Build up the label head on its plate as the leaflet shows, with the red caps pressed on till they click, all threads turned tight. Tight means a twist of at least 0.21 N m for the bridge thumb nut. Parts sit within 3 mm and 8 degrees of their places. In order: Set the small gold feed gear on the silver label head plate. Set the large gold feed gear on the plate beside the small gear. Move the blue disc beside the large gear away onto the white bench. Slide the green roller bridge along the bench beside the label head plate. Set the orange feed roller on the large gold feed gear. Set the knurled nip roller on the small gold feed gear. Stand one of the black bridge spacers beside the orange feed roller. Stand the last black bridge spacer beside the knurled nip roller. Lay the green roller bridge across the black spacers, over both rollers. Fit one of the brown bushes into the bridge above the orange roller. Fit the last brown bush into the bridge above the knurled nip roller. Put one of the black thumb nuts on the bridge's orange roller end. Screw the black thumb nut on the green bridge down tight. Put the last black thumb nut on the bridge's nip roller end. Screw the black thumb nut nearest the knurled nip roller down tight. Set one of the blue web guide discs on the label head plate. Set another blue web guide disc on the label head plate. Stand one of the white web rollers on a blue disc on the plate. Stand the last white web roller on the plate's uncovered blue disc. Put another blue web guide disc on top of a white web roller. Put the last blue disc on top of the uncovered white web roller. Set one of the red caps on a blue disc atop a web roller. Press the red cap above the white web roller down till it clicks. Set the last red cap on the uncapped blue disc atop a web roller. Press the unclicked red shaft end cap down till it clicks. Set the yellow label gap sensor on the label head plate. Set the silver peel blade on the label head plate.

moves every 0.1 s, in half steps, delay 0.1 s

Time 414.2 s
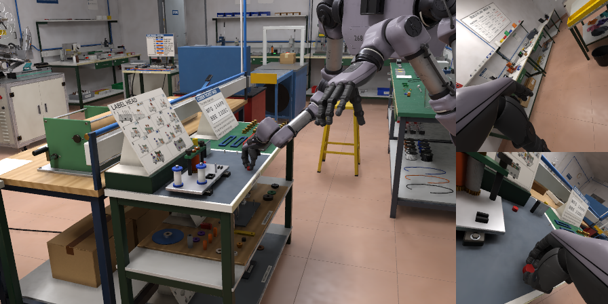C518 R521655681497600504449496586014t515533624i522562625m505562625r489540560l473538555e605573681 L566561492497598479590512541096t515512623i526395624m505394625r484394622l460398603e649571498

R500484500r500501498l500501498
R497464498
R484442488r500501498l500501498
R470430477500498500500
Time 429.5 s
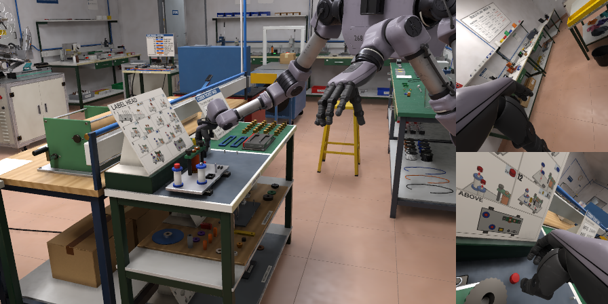C518 R470641702497600504448495586036t515521624i523572625m505572625r489540565l473537559e563567681 L566561492497598479590512541096t515512623i526395624m505394625r484394622l460398603e649571498

R500560500
R502552501
R500534500
R500518500
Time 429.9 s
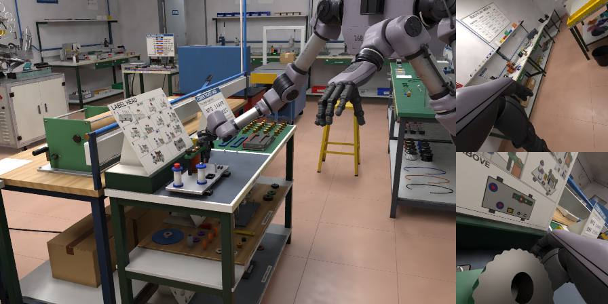C518 R470653702499600504449496586036t515521624i523572625m505572625r489540565l473537559e557570670 L566561492497598479590512541096t515512623i526395624m505394625r484394622l460398603e649571498

hold
hold
Rt500501500i500499500m500499500
Rt500505500i500496500m500496500
Rt500508500i499493500m500492500
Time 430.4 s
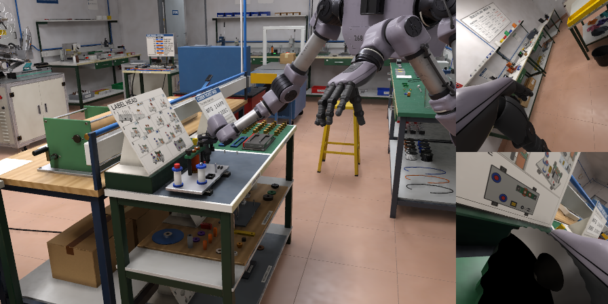C518 R470655702498600504449495586036t515521624i523572625m505572625r489540565l473537559e556570668 L566561492497598479590512541096t515512623i526395624m505394625r484394622l460398603e649571498

Rt500511500i499490500m500490500
Rt500507500m500493500
Rt500504499i500498499m500498499
Rt501511497i500495498m500496498r500500498l500500498
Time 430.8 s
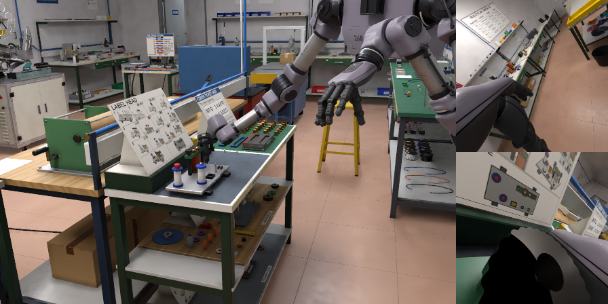C518 R470655702498600504449495586019t515530624i522564625m505563625r489540565l473537559e556570668 L566561492497598479590512541096t515512623i526395624m505394625r484394622l460398603e649571498

Rt502519493i499492497m500493496r500500497
Ri499491497l500500497
Ri499489497m500492497r500500497
Rt502509497i499492498m500495499r500500497l500500498
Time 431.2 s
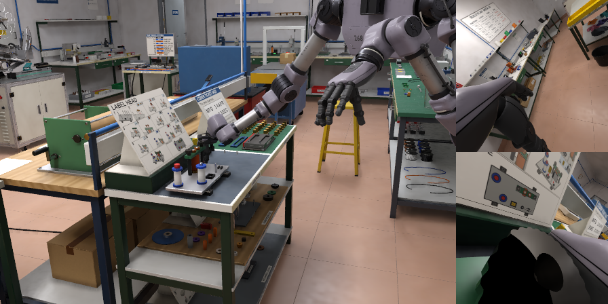C518 R470655702498600504449495586014t515534623i522564625m505561624r489541563l473537557e556570668 L566561492497598479590512541096t515512623i526395624m505394625r484394622l460398603e649571498

Rl500500498
Rt502510497r500501497l500500498
R500496500m500496498l500501498
R500484500
